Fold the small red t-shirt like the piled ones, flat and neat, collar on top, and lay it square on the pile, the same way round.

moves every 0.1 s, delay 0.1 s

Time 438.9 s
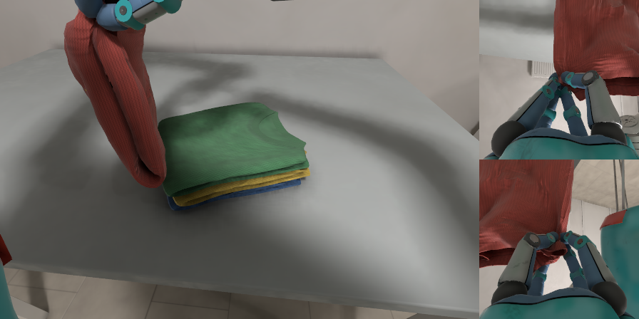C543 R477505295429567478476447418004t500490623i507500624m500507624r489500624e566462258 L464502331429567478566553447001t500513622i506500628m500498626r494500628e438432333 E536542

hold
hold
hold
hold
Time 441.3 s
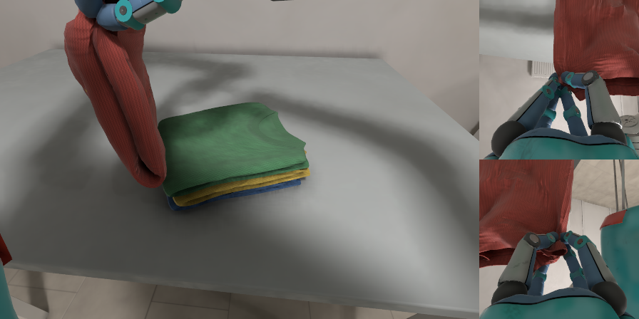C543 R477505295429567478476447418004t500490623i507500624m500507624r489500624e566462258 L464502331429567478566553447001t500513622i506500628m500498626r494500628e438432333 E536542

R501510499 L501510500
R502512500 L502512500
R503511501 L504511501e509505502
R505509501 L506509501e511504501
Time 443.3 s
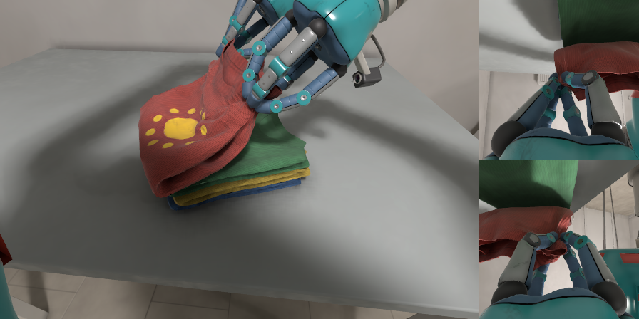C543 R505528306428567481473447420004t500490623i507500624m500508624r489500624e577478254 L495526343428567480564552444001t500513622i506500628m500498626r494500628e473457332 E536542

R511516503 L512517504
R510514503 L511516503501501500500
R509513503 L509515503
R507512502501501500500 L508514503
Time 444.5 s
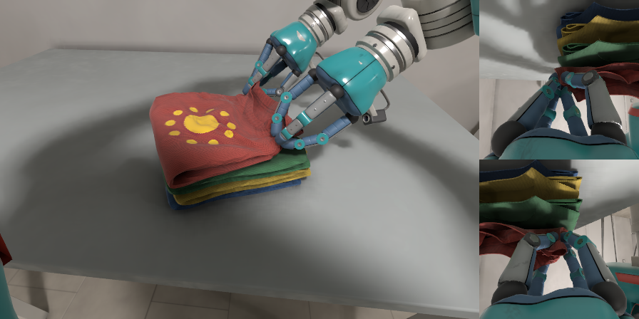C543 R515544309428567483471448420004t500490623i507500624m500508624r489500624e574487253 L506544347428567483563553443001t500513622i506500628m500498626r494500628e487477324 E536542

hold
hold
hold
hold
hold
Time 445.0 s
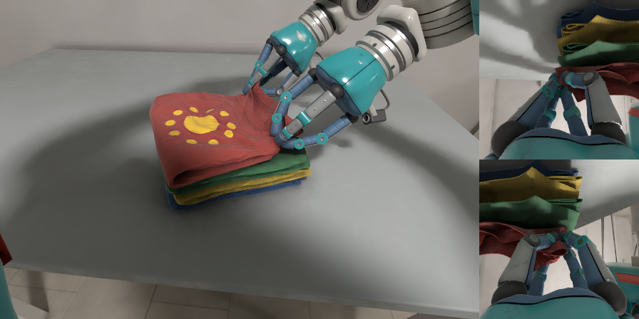C543 R515544309428567483471448420004t500490623i507500624m500508624r489500624e574487253 L506544347428567483563553443001t500513622i506500628m500498626r494500628e487477324 E536542

hold
hold
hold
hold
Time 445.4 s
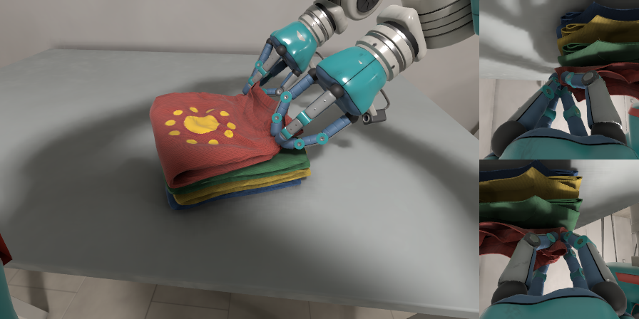C543 R515544309428567483471448420004t500490623i507500624m500508624r489500624e574487253 L506544347428567483563553443001t500513622i506500628m500498626r494500628e487477324 E536542

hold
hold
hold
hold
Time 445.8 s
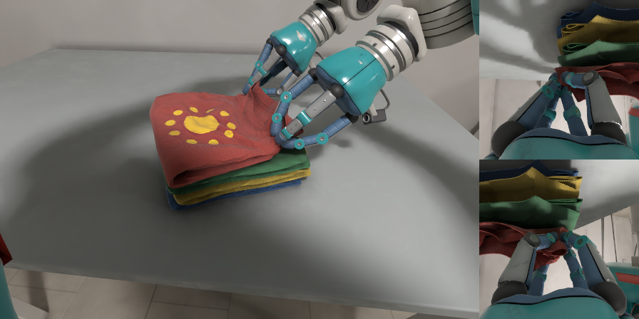C543 R515544309428567483471448420004t500490623i507500624m500508624r489500624e574487253 L506544347428567483563553443001t500513622i506500628m500498626r494500628e487477324 E536542

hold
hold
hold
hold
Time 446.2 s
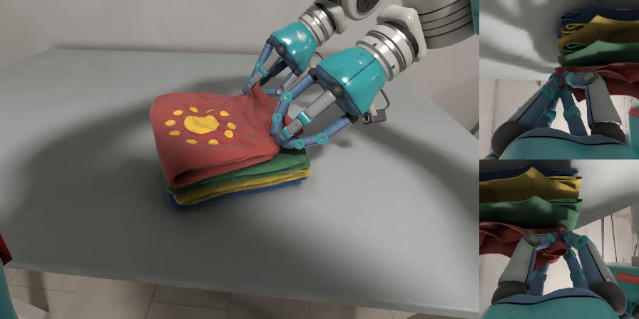C543 R515544309428567483471448420004t500490623i507500624m500508624r489500624e574487253 L506544347428567483563553443001t500513622i506500628m500498626r494500628e487477324 E536542

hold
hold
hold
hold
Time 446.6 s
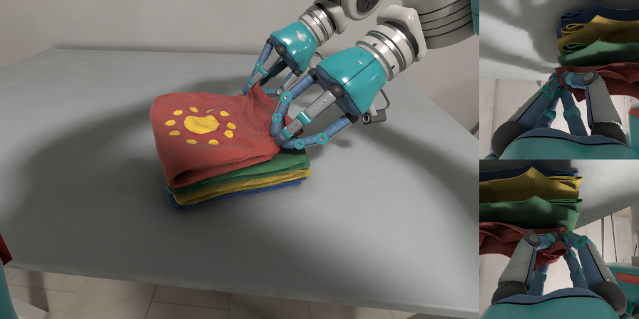C543 R515544309428567483471448420004t500490623i507500624m500508624r489500624e574487253 L506544347428567483563553443001t500513622i506500628m500498626r494500628e487477324 E536542

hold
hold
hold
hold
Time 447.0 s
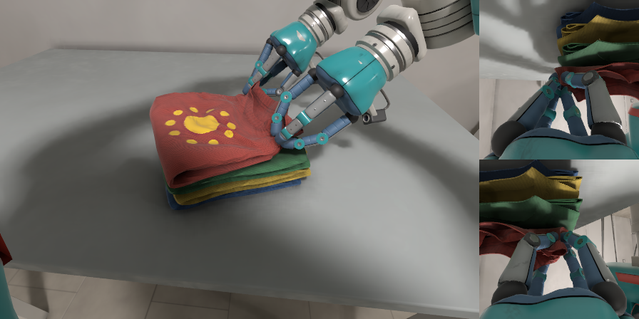C543 R515544309428567483471448420004t500490623i507500624m500508624r489500624e574487253 L506544347428567483563553443001t500513622i506500628m500498626r494500628e487477324 E536542

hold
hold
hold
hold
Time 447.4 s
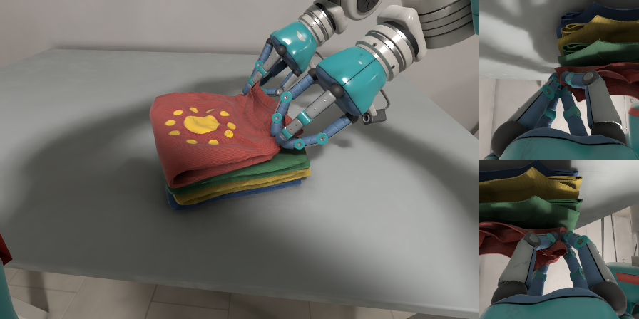C543 R515544309428567483471448420004t500490623i507500624m500508624r489500624e574487253 L506544347428567483563553443001t500513622i506500628m500498626r494500628e487477324 E536542

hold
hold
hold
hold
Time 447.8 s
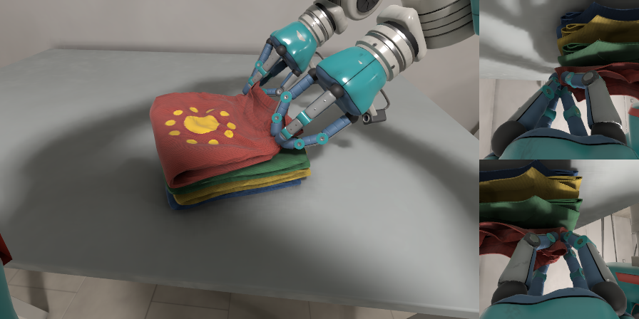C543 R515544309428567483471448420004t500490623i507500624m500508624r489500624e574487253 L506544347428567483563553443001t500513622i506500628m500498626r494500628e487477324 E536542

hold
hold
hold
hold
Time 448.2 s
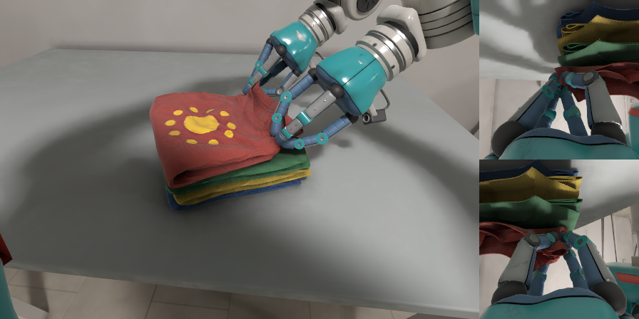C543 R515544309428567483471448420004t500490623i507500624m500508624r489500624e574487253 L506544347428567483563553443001t500513622i506500628m500498626r494500628e487477324 E536542

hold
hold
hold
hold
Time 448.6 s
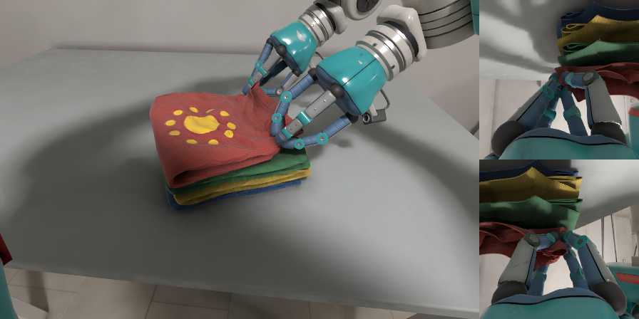C543 R515544309428567483471448420004t500490623i507500624m500508624r489500624e574487253 L506544347428567483563553443001t500513622i506500628m500498626r494500628e487477324 E536542

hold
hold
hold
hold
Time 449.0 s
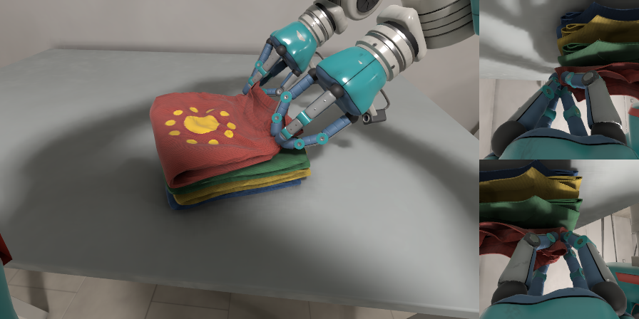C543 R515544309428567483471448420004t500490623i507500624m500508624r489500624e574487253 L506544347428567483563553443001t500513622i506500628m500498626r494500628e487477324 E536542

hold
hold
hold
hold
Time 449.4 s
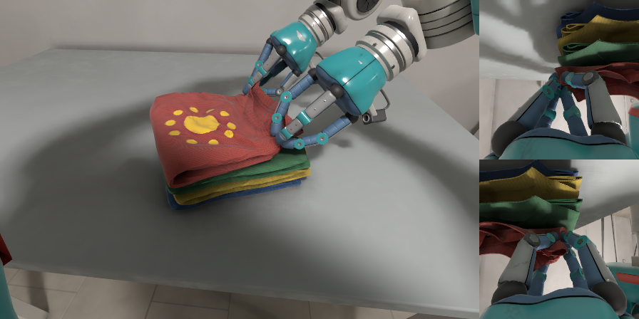C543 R515544309428567483471448420004t500490623i507500624m500508624r489500624e574487253 L506544347428567483563553443001t500513622i506500628m500498626r494500628e487477324 E536542

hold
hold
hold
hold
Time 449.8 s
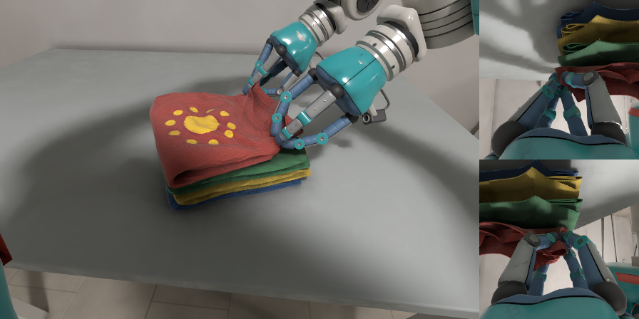C543 R515544309428567483471448420004t500490623i507500624m500508624r489500624e574487253 L506544347428567483563553443001t500513622i506500628m500498626r494500628e487477324 E536542

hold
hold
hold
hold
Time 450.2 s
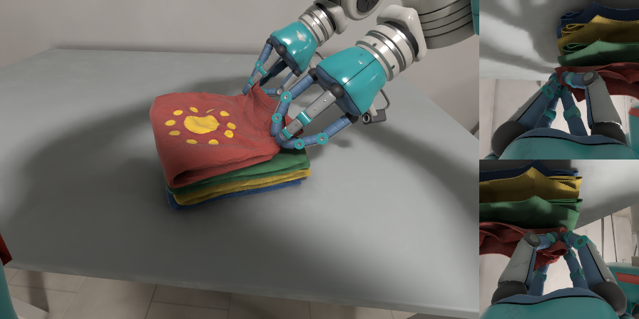C543 R515544309428567483471448420004t500490623i507500624m500508624r489500624e574487253 L506544347428567483563553443001t500513622i506500628m500498626r494500628e487477324 E536542

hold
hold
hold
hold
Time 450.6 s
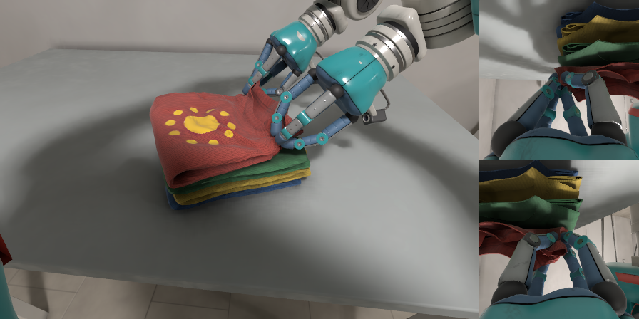C543 R515544309428567483471448420004t500490623i507500624m500508624r489500624e574487253 L506544347428567483563553443001t500513622i506500628m500498626r494500628e487477324 E536542

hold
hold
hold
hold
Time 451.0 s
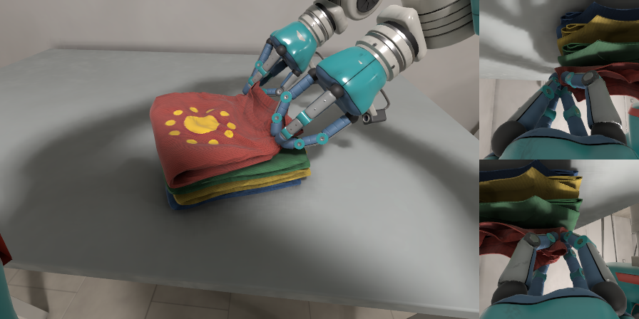C543 R515544309428567483471448420004t500490623i507500624m500508624r489500624e574487253 L506544347428567483563553443001t500513622i506500628m500498626r494500628e487477324 E536542

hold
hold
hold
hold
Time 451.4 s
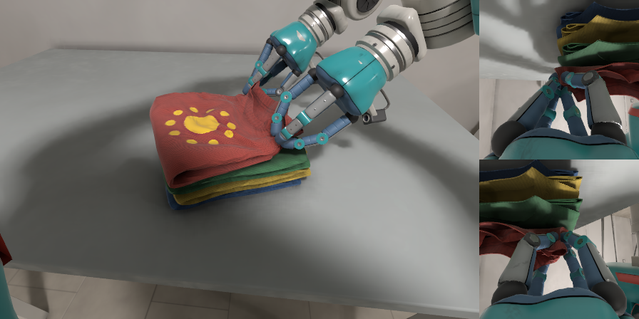C543 R515544309428567483471448420004t500490623i507500624m500508624r489500624e574487253 L506544347428567483563553443001t500513622i506500628m500498626r494500628e487477324 E536542

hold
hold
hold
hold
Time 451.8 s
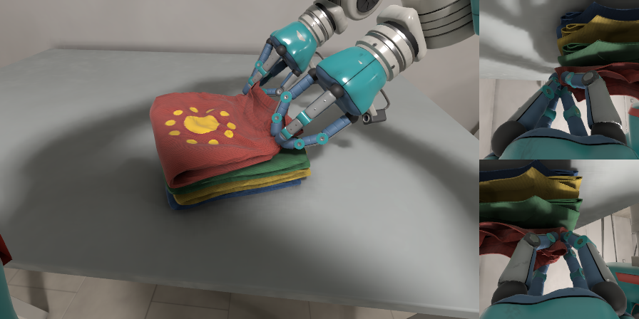C543 R515544309428567483471448420004t500490623i507500624m500508624r489500624e574487253 L506544347428567483563553443001t500513622i506500628m500498626r494500628e487477324 E536542

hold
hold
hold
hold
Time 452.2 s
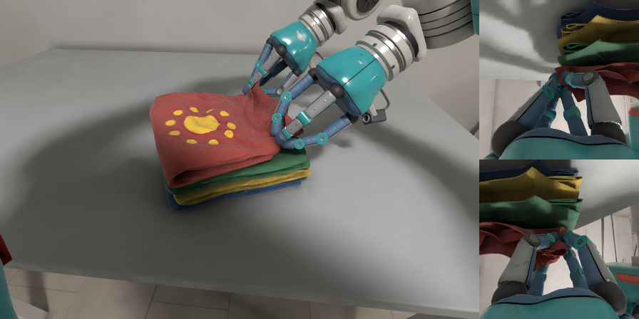C543 R515544309428567483471448420004t500490623i507500624m500508624r489500624e574487253 L506544347428567483563553443001t500513622i506500628m500498626r494500628e487477324 E536542

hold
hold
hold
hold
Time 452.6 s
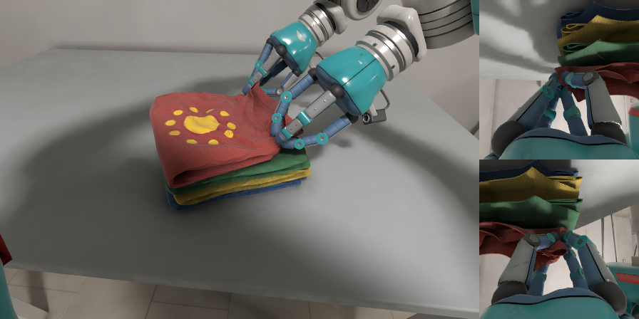C543 R515544309428567483471448420004t500490623i507500624m500508624r489500624e574487253 L506544347428567483563553443001t500513622i506500628m500498626r494500628e487477324 E536542

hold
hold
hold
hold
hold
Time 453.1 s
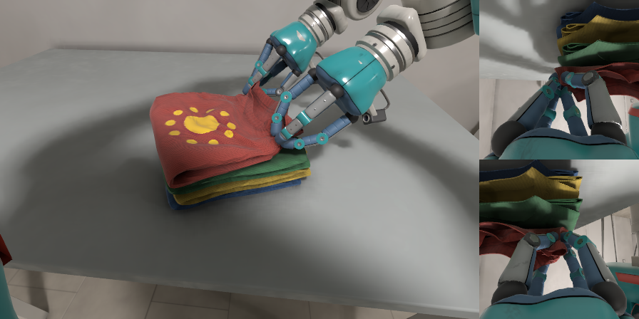C543 R515544309428567483471448420004t500490623i507500624m500508624r489500624e574487253 L506544347428567483563553443001t500513622i506500628m500498626r494500628e487477324 E536542

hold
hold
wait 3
R501499498 L501499498
R502500497 L502500497
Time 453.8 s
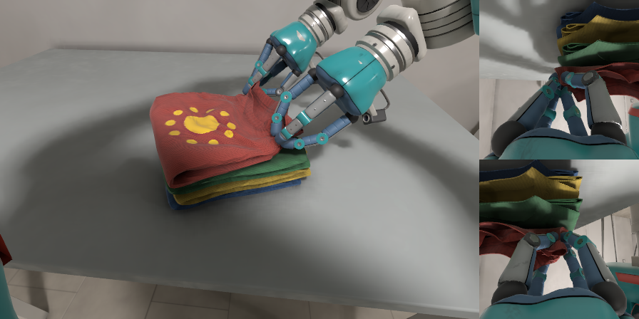C543 R515544309428567483471448420004t500490623i507500624m500508624r489500624e574487253 L506544347428567483563553443001t500513622i506500628m500498626r494500628e487477324 E536542

R503500497 L503500496
R503500497 L503500497
R503500497 L502500497
R503500497 L502499497
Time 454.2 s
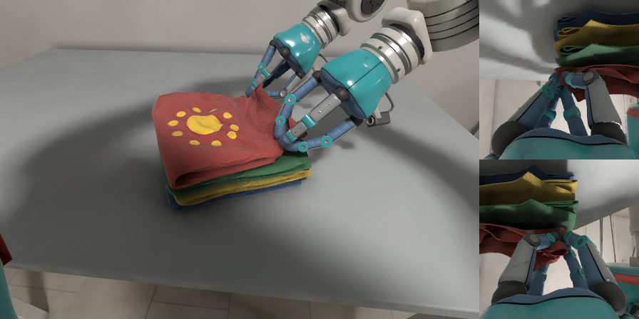C543 R517544308428567483471448420004t500490623i507500624m500508624r489500624e576487252 L507544345428567483563553443001t500513622i506500628m500498626r494500628e488478323 E536542

hold
L500499498
L500499499
hold
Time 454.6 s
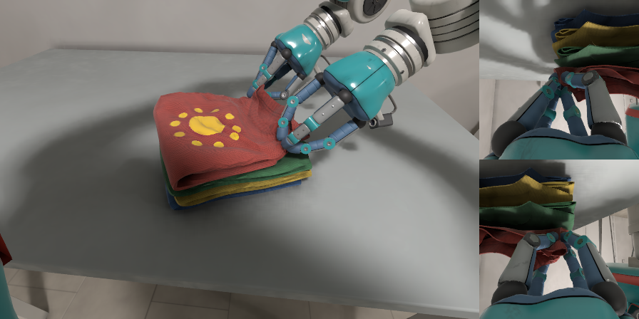C543 R517545308428567483471448420004t500490623i507500624m500508624r489500624e577487252 L507544345428567483562553443001t500513622i506500628m500498626r494500628e488478322 E536542

hold
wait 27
Rr539500464 Lm500544459
Rt500523483i469500472m500466470r533500472 Lt500479486i458500466m500537468r542500466
Rt500505494i490500490m500488489r513500489 Lt500494495i479500484m500516486r521500484
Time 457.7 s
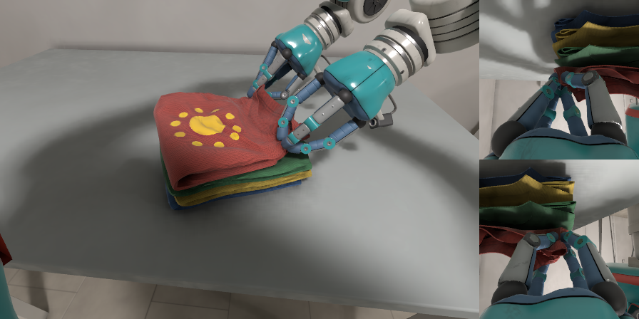C543 R517545308428567483471448420004t500490623i507500624m500508624r489500624e577487252 L508544345428567483563553443001t500513622i506500628m500498626r494500628e488478322 E536542

Rt500488499i513500498m500512497r490500498 Lt500510500i505500494m500490496r495500494
Rt500484500i519500500m500519499r484500499 Lt500514501i521500497m500475497r479500497
Rt500484501i521500501m500521500r482500500 Lt500514502i527500496m500475499r473500496
Rt500490501i513500502m500513502r488500501 Lt500508501i517500498m500482500r481500497
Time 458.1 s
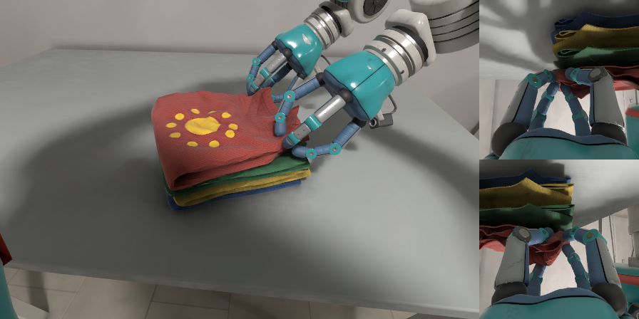C543 R517545308428567483471448420028t500477622i519500622m500519622r479500622e577487252 L508544345428567483563553443024t500524622i516500624m500486623r484500624e488478322 E536542

Rt500497501i505500501m500505501r496500501 Lt500502501i506500499m500492500r493500499
Rt500501501i500500501m500500501 Lt500499500r501500500
R500498499500500499500t500501500r500500501 L500498499500500499500i498500499m500503499r501500500
R501498499500500497500t500505498i493500498m500493498r507500498 L501498500501500497500t500493498i491500497m500511497r508500498
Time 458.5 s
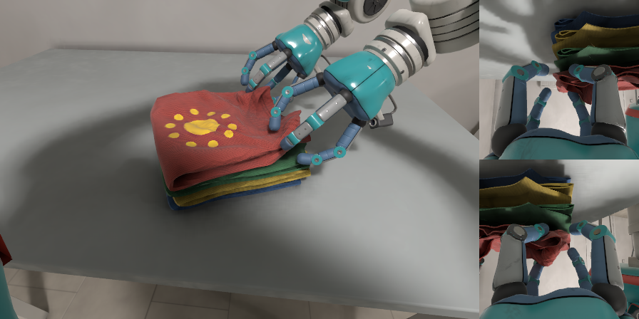C543 R517544308428567483471448420041t500472624i527500623m500527623r472500623e577487252 L508544345428567483563553443040t500527623i527500623m500474623r472500623e488478322 E536542

R503497500501500496500t500501500i499500500m500499500r501500500 L502497501501500496500t500490496i486500495m500516494r513500495
R505497501501500496500i501500500m500501500 L503496501501500496500t500493497i490500497m500511496r510500497
R507496501501500496500 L505496502501500496500t500498500i497500500m500504500r503500500
R508496501501500496500 L507496503501500496500t500502502i502500502m500498502r497500502
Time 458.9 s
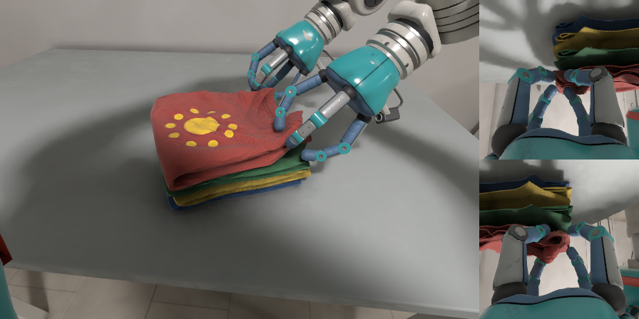C543 R519544308431570483468450420038t500474623i525500623m500525623r474500623e578485252 L509544345431570483565550443019t500519620i516500619m500487619r482500619e487476324 E536542

R505496501 L505496502i504500502m500496503
R502498500501500499500 Li503500502r497500502
Lt500504501i506500502m500492502r496500502
Lt500506501i508500502m500489502r494500502
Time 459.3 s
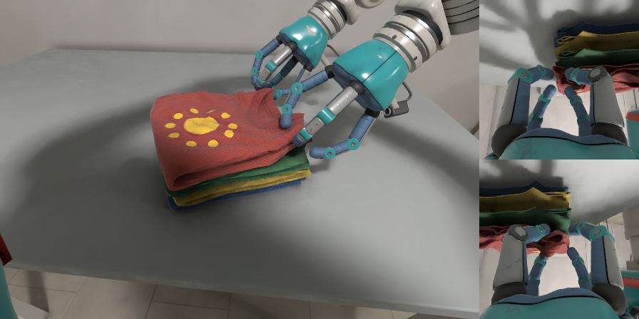C543 R521543309434573484467452419040t500473624i527500623m500527623r473500623e579483252 L511543346433573484567549444024t500521622i519500622m500484621r479500622e488475323 E536542

hold
hold
hold
hold
R505498501500500498500 L505499502501500498500
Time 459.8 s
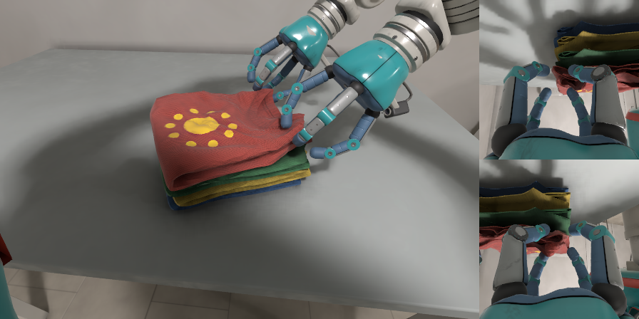C543 R521543309434573484466452419040t500473624i527500623m500527623r473500623e579483252 L511543346433573484567549444039t500526623i526500623m500474623r474500623e488475323 E536542

R510498503501500496500 L511499504501500496500
R513498504501500495500 L513498504501500495500
R513498503501500495500 L511498504501500495500
R511498502501500496500 L510498504501500495500
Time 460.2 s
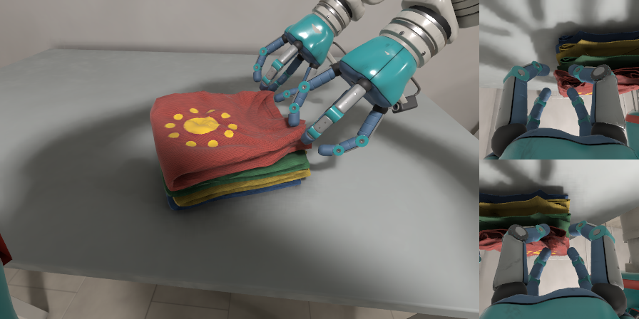C543 R525543310437576485464454419040t500473624i527500623m500527623r473500623e579482252 L515543348437576485569546444040t500527623i527500623m500473623r474500623e490477321 E536542

R510498502501500496500 L509498504501500496500
R510498502501500495500 L508498503501500496500
R509498502502500495500 L506498503502500495500
R507496501502500494500 L505495504502500494500
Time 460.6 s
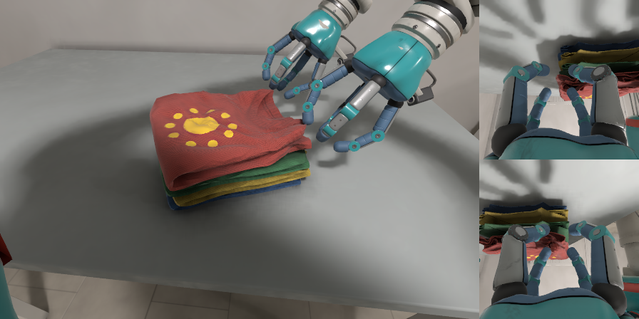C543 R529543311441580486462457418040t500473624i527500623m500527623r473500623e580479252 L519543350441580486572543445040t500527623i527500623m500473623r474500623e492479318 E536542

R507492500502500493500 L505491503502500493500
R507486500502500493500 L504486502502500492500
R507481500502500493500 L503482502502500492500
R505478500502500492500 L502478502502500492500e486470512
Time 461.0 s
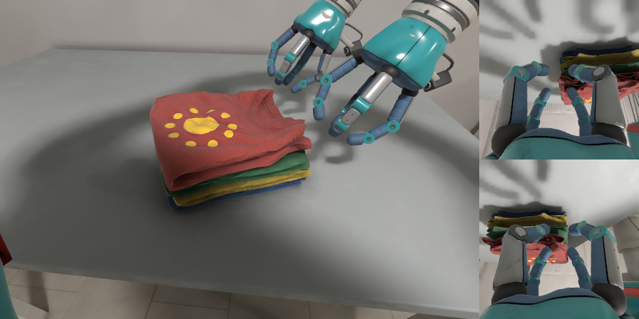C543 R534540312450586488458464417040t500473624i527500623m500527623r473500623e582474252 L522540351450586488576536446040t500527623i527500623m500473623r474500623e488472323 E536542

R505478500501500493500 L501477501501500493500e486471509
R503485499501500496500 L500484500501500496500e491484506
hold
hold
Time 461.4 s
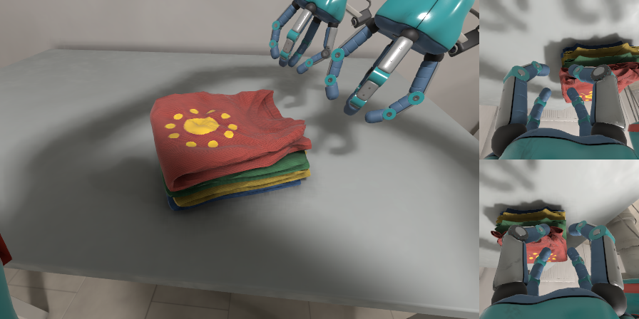C543 R536533312458590490455470416040t500473624i527500623m500527623r473500623e583466252 L523533352459590490579530447040t500527623i527500623m500473623r474500623e483461327 E536542

hold
hold
Lt500492501i498500502m500501502r501500502
R499498499 Lt500478501i498500505m500503505r504500504
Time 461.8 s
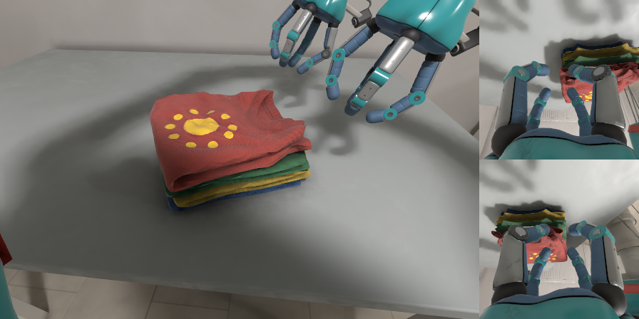C543 R536533312458590490455470416040t500473624i527500623m500527623r473500623e583466252 L523533352459591490579530447040t500527623i527500623m500473623r474500623e483462327 E536542

Lt500463494i493500506m500507506r505500506
Lt500460488i492500505m500505505r505500505
Lt500472487m500507502r507500503
Lt500486491
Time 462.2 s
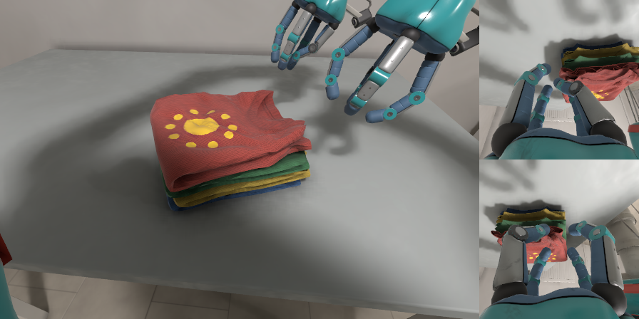C543 R536533312458590490455470416040t500473624i527500623m500527623r473500623e583466252 L523533352459591490579530447009t500498622i525500629m500476629r475500629e483462327 E536542

Lt500495497i495500499m500503500r505500499
Lt500498498i475500489m500526490r529500486
Lt500505501i448500441m500557443r553500438
Lt500515502i470500400m500541399r528500397
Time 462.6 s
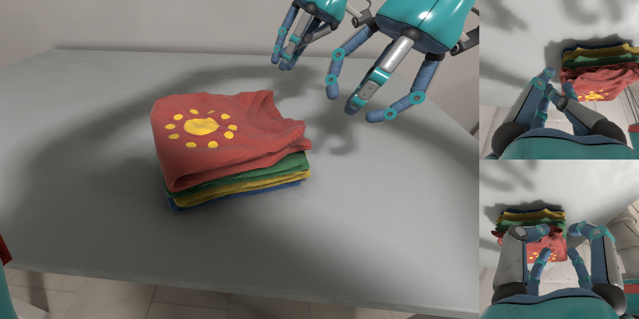C543 R536533312458590490455470416040t500473624i527500623m500527623r473500623e583466252 L523533352459591490579530447000t500483615i513500629m500479631r488500628e483462327 E536542

Lt500517497i498500394m500516390r496500393
Lt500516497i501500396m500512391r495500396
Lt500512501r495500397
Lt500507504i499500400m500504397r495500399
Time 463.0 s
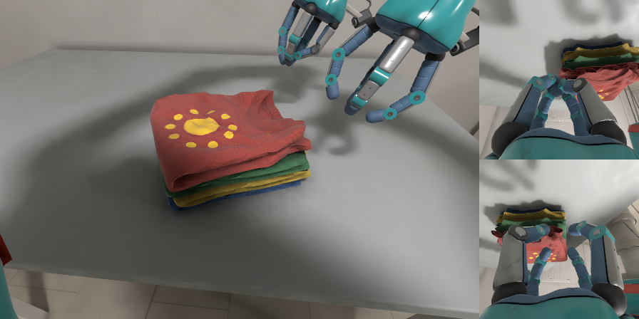C543 R536533312458590490455470416040t500473624i527500623m500527623r473500623e583466252 L523533352459591490579530447000t500494608i503500620m500493622r497500617e483462327 E536542

Lt500508507i501500403m500503399r494500401
Li502500406m500502403r493500404
Rt500507501i498500502m500498502r502500502 Lt500510512i503500409r493500406
Rt500523500i498500505m500498505r502500505 Lt500511514i503500411m500500410r493500408
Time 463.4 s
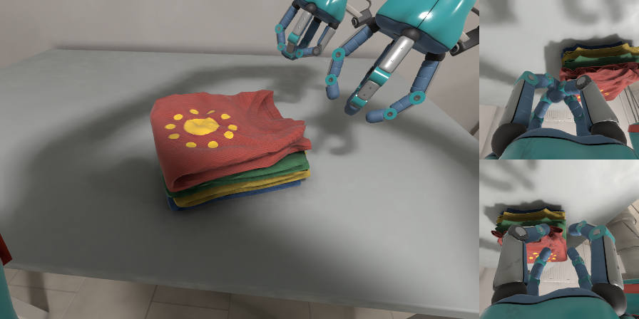C543 R536533312458590490455470416040t500473624i527500623m500527623r473500623e583466252 L523533352459591490579530447000t500493598i504500609m500494609r497500608e483462327 E536542

Rt500539493i493500506m500493506r507500506 Li503500412m500499411r492500409
Rt500542485i492500505m500492505r508500505 Li504500413m500499412
hold
Li504500414m500498413r492500411
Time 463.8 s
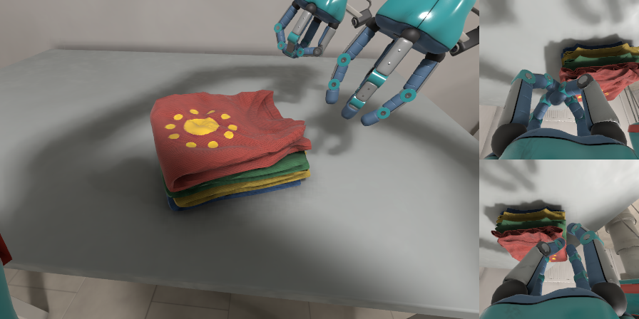C543 R536533312458590490455470416000t500510619i523500630m500523630r476500630e583466252 L523533352459591490579530447000t500494595i504500606m500494606r496500605e483462327 E536542

Rt500502498i495500499m500495499r505500499 Li505500415r491500411
Rt500501499i475500489m500469486r525500489
Rt500493501i448500441m500443439r553500440 Lt500509516m500497414
Rt500486501i470500400m500463396r531500398 Lt500509517
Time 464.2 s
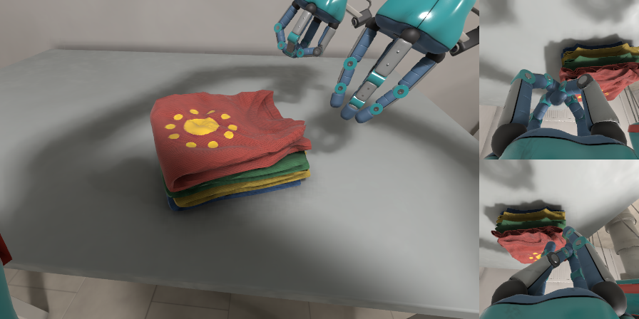C543 R536533312458590490455470416000t500517616i512500629m500520630r487500629e583466252 L523533352459591490579530447000t500495594i504500605m500494606r496500605e483462327 E536542

Rt500483497i500500395m500489389r500500392 Lm500496414
Rt500487498i502500397r499500394 Lt500509516
Rt500491502i500500399r498500396 Lt500509517r492500411
Rt500493504m500499397r497500399 Li504500415m500495413
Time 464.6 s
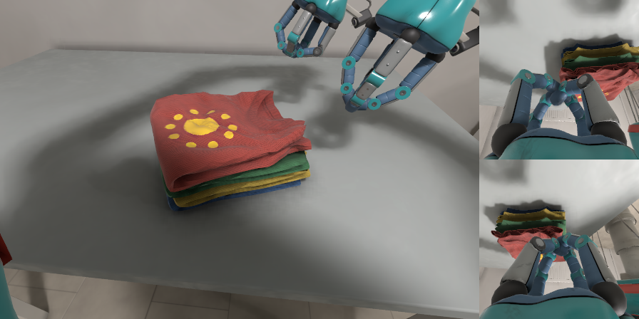C543 R536533312458590490455470416000t500506608i503500617m500507622r497500618e583466252 L523533352459591490579530447000t500495594i504500605m500494606r496500605e483462327 E536542

Ri501500404m500500400r496500401 Lt500509516i504500415m500495413
Rt500492508i502500407r495500404 Lt500509517
Rt500491511i502500409m500502407r495500407e500508500
R498499499t500490513i503500411r495500409e503516499 Lt500509516i504500415m500495413
